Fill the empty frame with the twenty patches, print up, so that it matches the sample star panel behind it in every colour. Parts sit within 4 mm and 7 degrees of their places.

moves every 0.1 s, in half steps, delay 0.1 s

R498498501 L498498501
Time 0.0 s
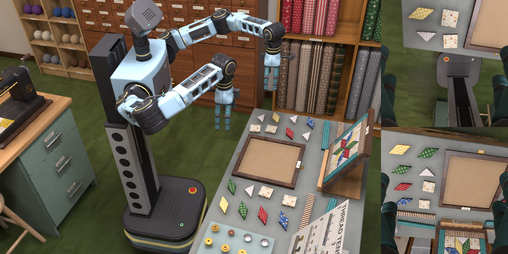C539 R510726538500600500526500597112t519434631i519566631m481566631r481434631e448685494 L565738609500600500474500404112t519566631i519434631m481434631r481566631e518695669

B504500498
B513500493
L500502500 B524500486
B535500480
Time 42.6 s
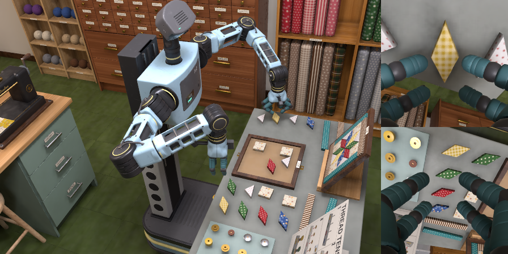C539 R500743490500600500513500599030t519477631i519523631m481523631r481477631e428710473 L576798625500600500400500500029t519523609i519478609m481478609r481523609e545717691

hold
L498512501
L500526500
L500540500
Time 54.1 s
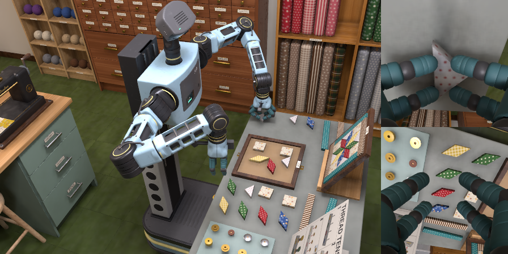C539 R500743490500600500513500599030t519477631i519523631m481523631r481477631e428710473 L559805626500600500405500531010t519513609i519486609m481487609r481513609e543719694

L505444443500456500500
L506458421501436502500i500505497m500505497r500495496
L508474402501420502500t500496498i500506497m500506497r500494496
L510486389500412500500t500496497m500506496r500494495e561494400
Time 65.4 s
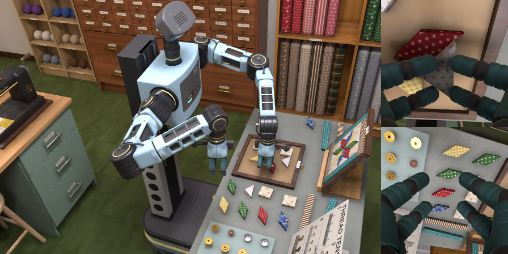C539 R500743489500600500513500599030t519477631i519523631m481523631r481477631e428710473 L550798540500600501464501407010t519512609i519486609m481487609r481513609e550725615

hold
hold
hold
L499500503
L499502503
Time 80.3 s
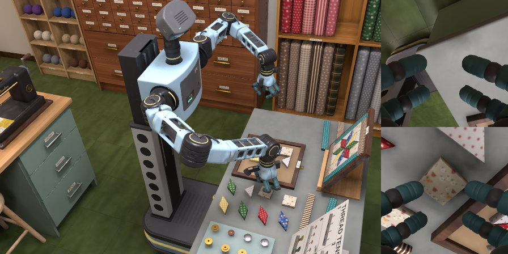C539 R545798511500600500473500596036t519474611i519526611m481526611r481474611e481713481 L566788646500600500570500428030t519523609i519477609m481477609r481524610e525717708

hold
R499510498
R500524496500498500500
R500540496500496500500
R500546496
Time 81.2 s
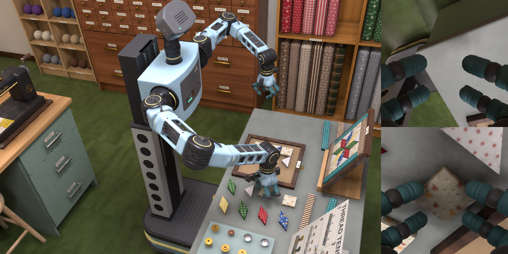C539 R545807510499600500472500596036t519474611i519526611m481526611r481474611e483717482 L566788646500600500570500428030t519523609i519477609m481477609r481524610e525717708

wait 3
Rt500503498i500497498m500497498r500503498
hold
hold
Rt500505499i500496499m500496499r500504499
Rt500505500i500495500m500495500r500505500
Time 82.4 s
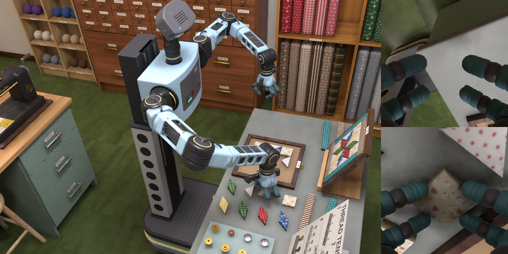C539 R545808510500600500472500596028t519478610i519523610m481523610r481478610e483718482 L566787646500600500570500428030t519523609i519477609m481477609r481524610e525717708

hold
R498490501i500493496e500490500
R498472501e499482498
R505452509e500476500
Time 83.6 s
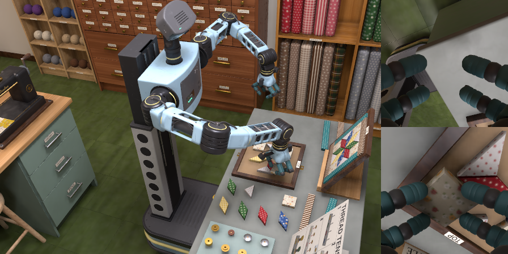C539 R561797531499600500464500593028t519478609i519522609m481523609r481477609e498714495 L566788646500600500570500428030t519523609i519477609m481477609r481524610e525717708

hold
R504508507
hold
hold
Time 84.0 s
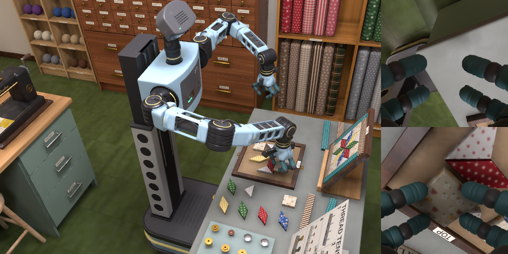C539 R564800536499600500463500593028t519478609i519522609m481523609r481477609e502717501 L566787646500600500570500428030t519523609i519477609m481477609r481524610e525717708

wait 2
R496502498499498498500
R496504498
R497508499
R497512499500498500500
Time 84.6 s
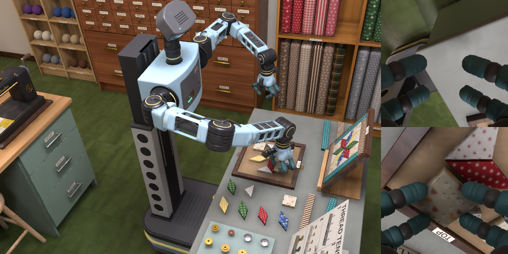C539 R564800536500600500463500593028t519478609i519522609m481523609r481477609e502717501 L566788646500600500570500428030t519523609i519477609m481477609r481524610e525717708

R497512499
R497512499
R497512499
R497512499
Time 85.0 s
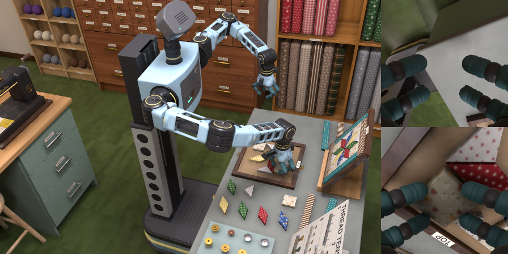C539 R564802536500600500462500592028t519478609i519522609m481523609r481477609e502718501 L566788646500600500570500428030t519523609i519477609m481477609r481524610e525717708

R497512499
R497510499
hold
hold
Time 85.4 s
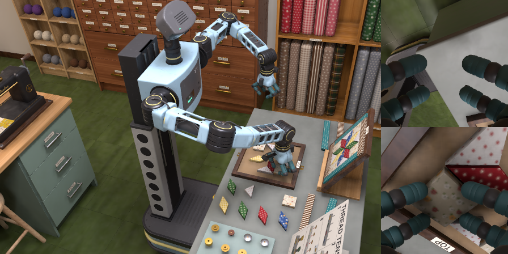C539 R564804536500600500462500592028t519478609i519522609m481523609r481477609e502719502 L566788646500600500570500428030t519523609i519477609m481477609r481524610e525717708

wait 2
Rt500503499i500496498m500496498r500504498
Rt500501500i500499500m500499500r500501500
Rt500498500i500502500m500502500r500498500
Rt500497501i500503501m500503501r500497501
hold
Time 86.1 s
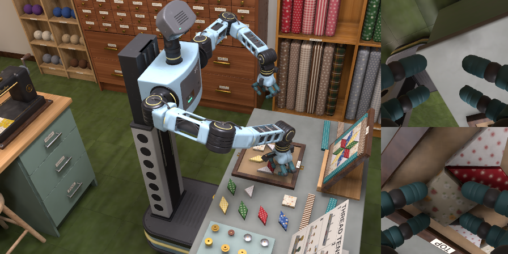C539 R564805536500600500462500592029t519477609i519523609m481524609r481477609e502720502 L566788646500600500570500428030t519523609i519477609m481477609r481524610e525717708

Rt500498501
Rt500499500
hold
R497498499
R497496499
R497490499
R499478498
R491466494500494500500
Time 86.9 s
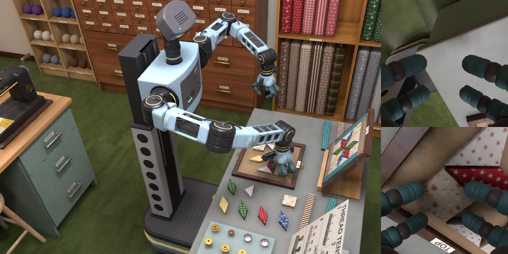C539 R564804536500600500462500592034t519475610i519525610m481526610r481475610e502719502 L566788646500600500570500428030t519523609i519477609m481477609r481524610e525717708

R475458485500484500500
R452460471500468500500
R424468452500450500500
R403480440501438502500
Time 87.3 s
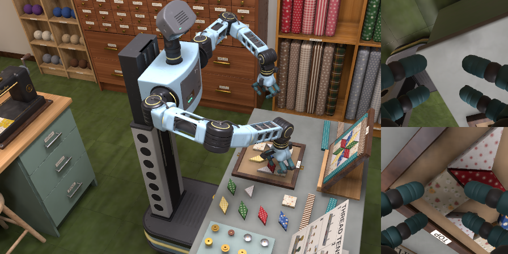C539 R561798534500600499455501589034t519475610i519525610m481526610r481475610e499716497 L566788646500600500570500428030t519523609i519477609m481477609r481524610e525717708

R390490431501430502500
R388498430501428502500e406480426
R390502433501428502500
R404508441499436503500
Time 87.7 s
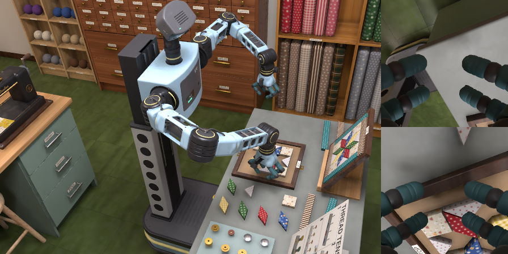C539 R545796523501600500425501566034t519475610i519525610m481526610r481475610e485712484 L566788646500600500570500428030t519523609i519477609m481477609r481524610e525717708

R424512455499450503500
R449514470499468503500
hold
hold
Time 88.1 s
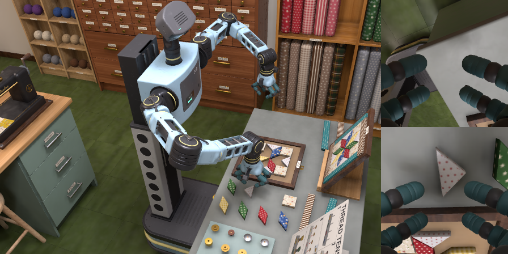C539 R531798515501600500408501540034t519475610i519525610m481526610r481475610e473711477 L566787646500600500570500428030t519523609i519477609m481477609r481524610e525717708

R496502498500498500500
R497500499
hold
R497500499t500503499i500497499m500496499r500503499
R499506498500498500500t500504499r500504499
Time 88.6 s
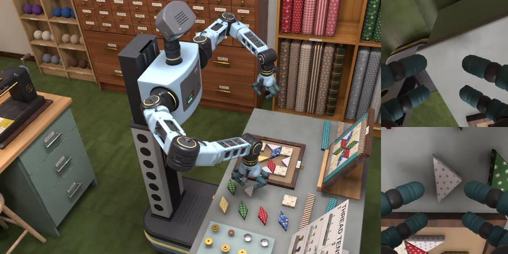C539 R530798515500600500407500537034t519475610i519525610m481526610r481475610e472711476 L566787646500600500570500428030t519523609i519477609m481477609r481524610e525717708

R498514497500494500500i500497499
R497520495500492500500t500501499i500498499m500498499r500500499
R497522495500492500500t500503499i500495498m500496498r500503498
R497522495500494500500t500501500i500499500m500499500r500501500
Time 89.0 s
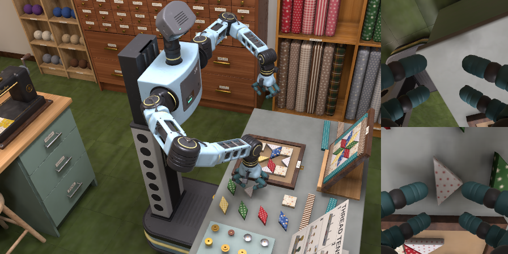C539 R530800514500600500406500535028t519478609i519522609m481522609r481478609e472712477 L566788646500600500570500428030t519523609i519477609m481477609r481524610e525717708

R498524497
R499524498500498500500
R499524498500498500500
R497522499
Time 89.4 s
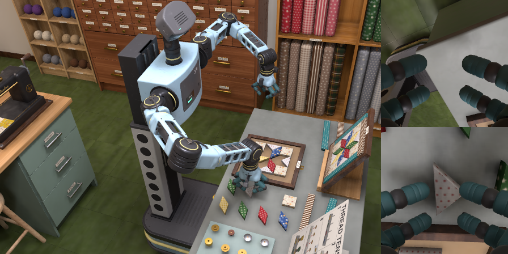C539 R530804513500600500405500533025t519479609i519521609m481521609r481479609e473714477 L566787646500600500570500428030t519523609i519477609m481477609r481524610e525717708

R497522499
R497516499
hold
hold
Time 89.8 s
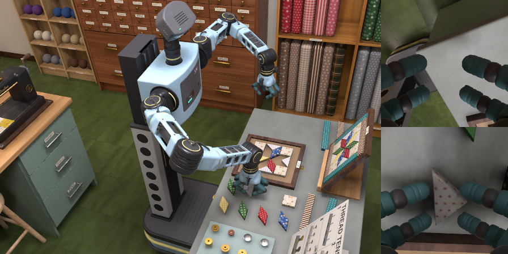C539 R530808513500600500405500532026t519479609i519521609m481521609r481479609e474715477 L566787646500600500570500428030t519523609i519477609m481477609r481524610e525717708

hold
Rt500505500i500495500m500495500r500505500
hold
Rt500505500i500495500m500495500r500505500
Rt500505500i500495500m500495500r500505500
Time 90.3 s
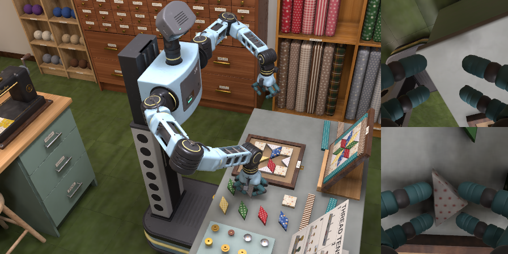C539 R530808513500600500405500532020t519483609i519518609m481518609r481482609e474716477 L566787646500600500570500428030t519523609i519477609m481477609r481524610e525717708

Rt500505500i500495500m500495500r500505500
Rt500505500i500495500m500495500r500505500
Ri500495500m500499500r500505500
Rt500499500i500497500m500500499r500499500
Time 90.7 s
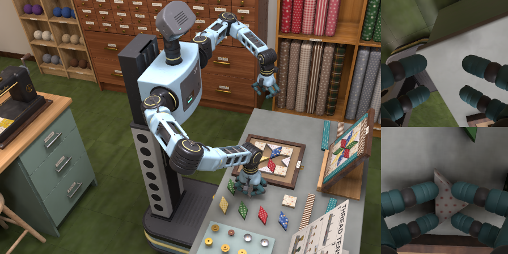C539 R530808513500600500405500532009t519488609i519513609m481514610r481486609e474716477 L566787646500600500570500428030t519523609i519477609m481477609r481524610e525717708

Rt500502498i500497498m500496497r500502498
Rt500503497i500495495m500493495r500505496
Rt500504497i500495495r500506496
R498486501t500503498i500495496m500494497r500505497
R498470501500498500500
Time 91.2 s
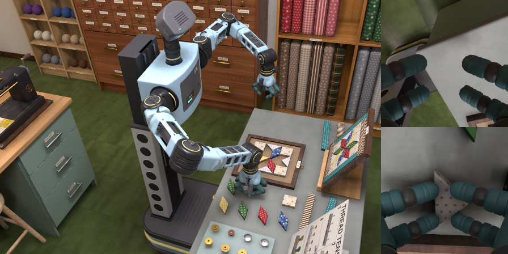C539 R530808513500600500405500532009t519488609i519513609m481514609r481487609e474716477 L566788646500600500570500428030t519523609i519477609m481477609r481524610e525717708

R501448509499486498500
R501434518499468498500
R504440530500446500500t500504498m500494496e511470507
R506458541501426502500i500494496m500493496r500506497
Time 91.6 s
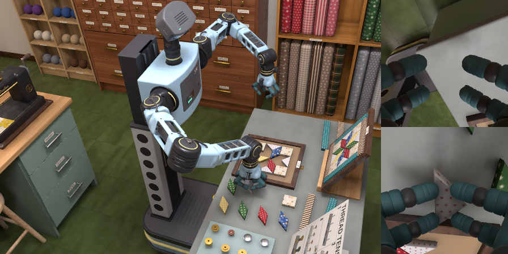C539 R530800515501600500402501522009t519488609i519513609m481514610r481487609e472713477 L566787646500600500570500428030t519523609i519477609m481477609r481524610e525717708

R508478549501412502500i500493495m500492495r500507496
R507490554500406500500
R508496556500402500500
R506498557500402500500
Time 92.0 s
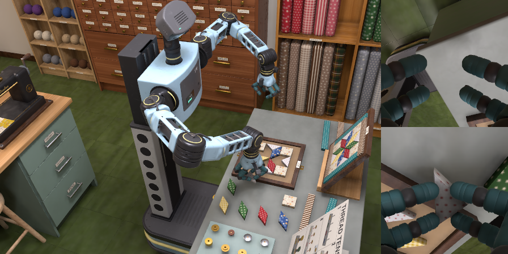C539 R532796523500600500404500473009t519488609i519513609m481514610r481487609e477710479 L566788646500600500570500428030t519523609i519477609m481477609r481524610e525717708

R506500557500402500500e542494526
R508500556502402499500
R508498556502402499500
R507500554502402499500
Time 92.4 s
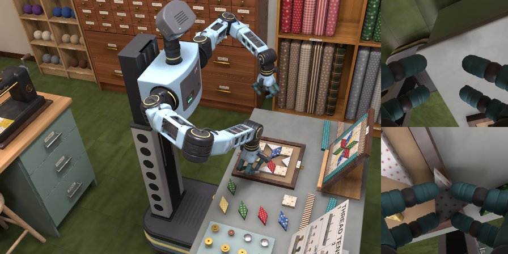C539 R534796533500600499434500425009t519488609i519513609m481514610r481487609e483709483 L566787646500600500570500428030t519523609i519477609m481477609r481524610e525717708

R507500554500402500500
R507500554500402500500
R508498556500400500500
R508498556502400499500
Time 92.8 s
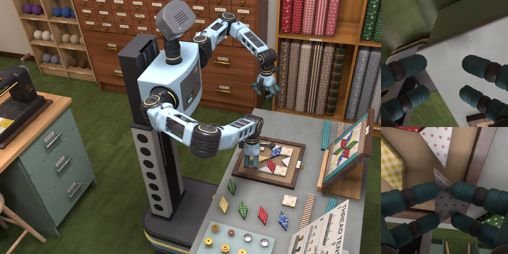C539 R535796542500600499485499401009t519488609i519513609m481514610r481487609e490710488 L566788646500600500570500428030t519523609i519477609m481477609r481524610e525717708

R508498556502402499500e536502537
R507498554502402499500e534498538
R507500554500402500500
R507500554500402500500
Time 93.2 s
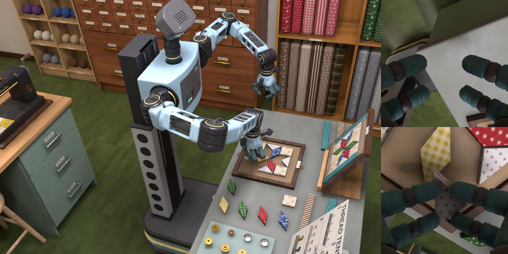C539 R537796551500600499542500409009t519488609i519513609m481514610r481487609e496710493 L566788646500600500570500428030t519523609i519477609m481477609r481524610e525716708

R507502554500404500500
R506508552502408499500
R504516542502424499500
R503522528502446499500
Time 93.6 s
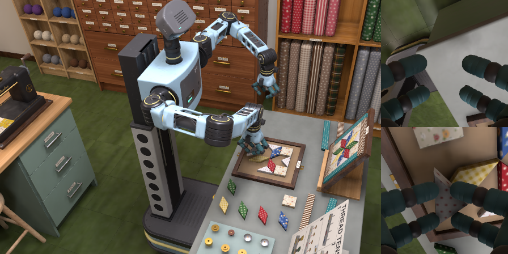C539 R539797560500600499583500444009t519488609i519513609m481514610r481487609e501711500 L566788646500600500570500428030t519523609i519477609m481477609r481524610e525717708

R500518516502470499500
hold
Rt500503498i500495496m500495497r500504497
R497500499500498500500
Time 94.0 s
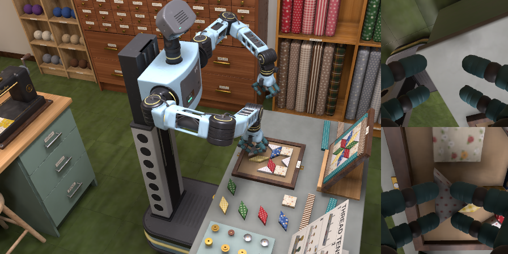C539 R539800563500600500592500460009t519488609i519513609m481514610r481487609e503713503 L566788646500600500570500428030t519523609i519477609m481477609r481524610e525717708

hold
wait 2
R499500498
R499504498
R496508498
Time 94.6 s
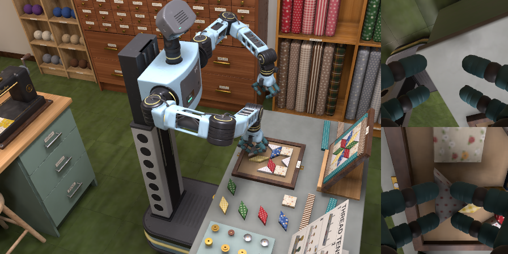C539 R539800563500600500592500461009t519488609i519513609m481514610r481487609e503713503 L566788646500600500570500428030t519523609i519477609m481477609r481524610e525717708

R496510498
R496512498500498500500
R496510498
R496510498
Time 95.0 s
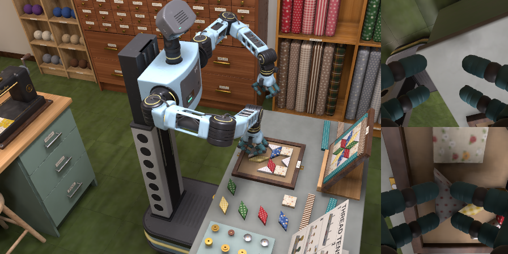C539 R539801563500600500592500461009t519488609i519513609m481514610r481487609e503714503 L566788646500600500570500428030t519523609i519477609m481477609r481524610e525717708

R496512498
R497512499
R497512499
R497508499
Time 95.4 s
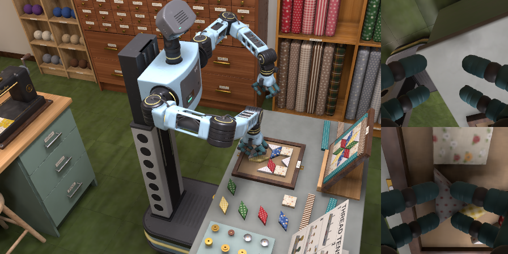C539 R539803563500600500592500462009t519488609i519513609m481514610r481487609e504715503 L566788646500600500570500428030t519523609i519477609m481477609r481524610e525717708

R499506498
R499502498
hold
hold
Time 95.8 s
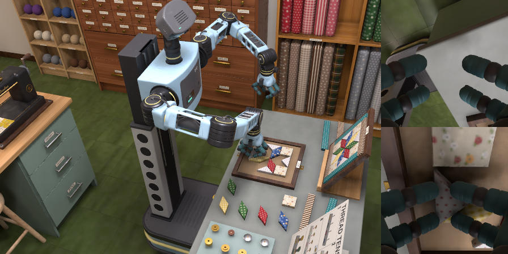C539 R539805563500600500592500462009t519488609i519513609m481514610r481487609e504716504 L566788646500600500570500428030t519523609i519477609m481477609r481524610e525717708

R497498499t500502499i500497497m500497498r500503498
Rt500501500i500499500m500499500r500501500
R497496499t500498500i500502500m500502500r500498500
R497494499t500495500i500504500m500504500r500495500
R497482499t500489500i500510500m500510500r500490500
R496470498t500491500m500508500
R488462484502496499500r500494500
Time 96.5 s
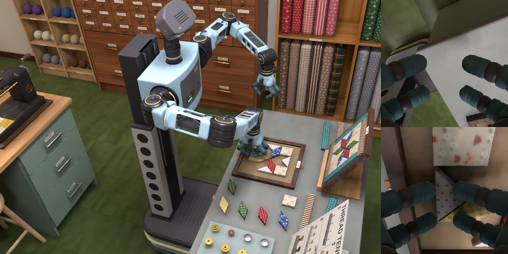C539 R539804563500600500592500462017t519483609i519516609m481518610r481483609e504716503 L566788646500600500570500428030t519523609i519477609m481477609r481524610e525717708

R477460465500488500500m500501499
R460466438500480500500m500500499
R446476414500472500500e438470428
R435486399500468500500e424474420
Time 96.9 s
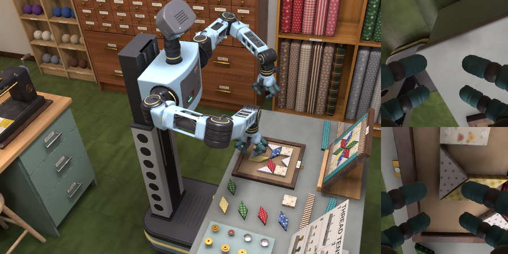C539 R536798558500600500594500467029t519477609i519523610m481523609r481477609e500711498 L566788646500600500570500428030t519523609i519477609m481477609r481524610e525717708

R428494392500466500500e408478418
R427498390499464503500
R427502390499464503500
R429502394499464503500
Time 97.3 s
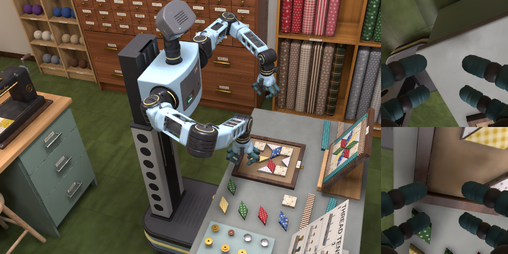C539 R525796541501600501599499485029t519477609i519523610m481523609r481477609e485707484 L566788646500600500570500428030t519523609i519477609m481477609r481524610e525717708

R433506400498466501500e385516445
R445512421498474501500e404526460
R461514444498482501500e432528476
R479512469e462520488
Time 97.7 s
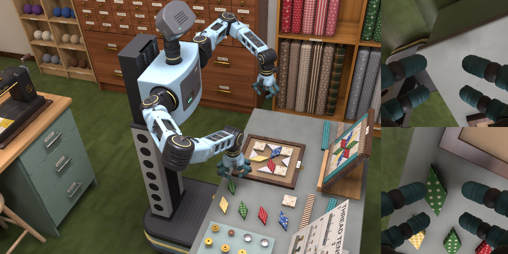C539 R514797525501600501600499505029t519477609i519523610m481523609r481477609e466709474 L566787646500600500570500428030t519523609i519477609m481477609r481524610e525717708

R489506486
R495502496498498501500
hold
hold
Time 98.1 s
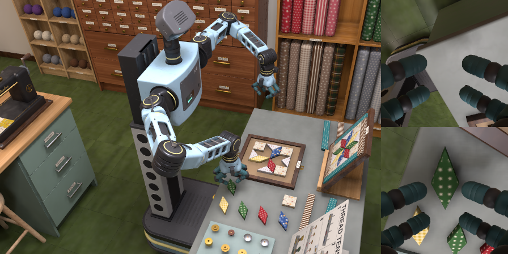C539 R512798521501600501600499509029t519477609i519523610m481523609r481477609e460712473 L566788646500600500570500428030t519523609i519477609m481477609r481524610e525717708

hold
R500512500
R501526502
R501540502
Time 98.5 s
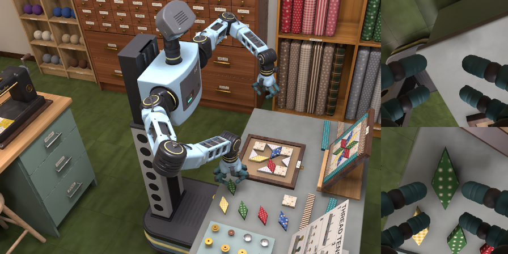C539 R512799521500600500600500509029t519477609i519523610m481523609r481477609e461712473 L566787646500600500570500428030t519523609i519477609m481477609r481524610e525717708

R498548501500502500500
R498544501
R497534499
Re504514502
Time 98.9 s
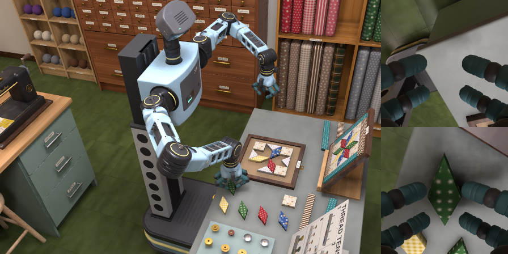C539 R512807521500600500600500508029t519477609i519523610m481523609r481477609e464715474 L566787646500600500570500428030t519523609i519477609m481477609r481524610e525717708

hold
hold
R498500501
hold
hold
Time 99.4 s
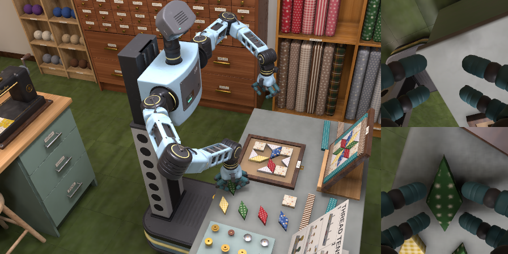C539 R512808521500600500600500508029t519477609i519523610m481523609r481477609e464716474 L566787646500600500570500428030t519523609i519477609m481477609r481524610e525717708

hold
Rt500505500i500494500m500495500r500505500
hold
Rt500505500m500495500r500505500
Rt500505500i500494500m500495500r500505500
Rt500505500i500494500m500495500r500505500
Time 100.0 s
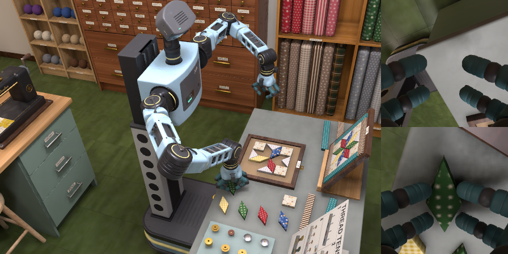C539 R512808521500600500600500508020t519482609i519518610m481518609r481481609e464716474 L566787646500600500570500428030t519523609i519477609m481477609r481524610e525717708

Rt500505500m500495500r500505500
Rt500501500i500499499m500495500r500505500
Rt500502498i500497497m500498498r500502498
Rt500503497i500494495m500495496r500505496
